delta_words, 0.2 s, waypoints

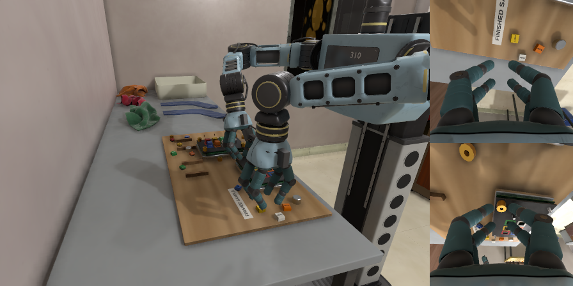R 86 342 710, 15 94 -32, 91 0 41, 23, tips 18 -20 131, 19 19 131, -19 19 131, -19 -19 131. L 106 311 442, 0 100 0, 91 0 42, 22, tips 19 19 131, 19 -19 131, -19 -19 131, -19 19 131. Base. Camera 403, 0 39 92, 100 0 0

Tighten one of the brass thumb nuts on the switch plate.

R right 8 up 1 away 5 tipnear 1 ccw 36 tipright 1 close 1t500500500i500500500m500500500r500500500 L right 0 close 1t500501500i500500500m500500500r500500500 B500500500
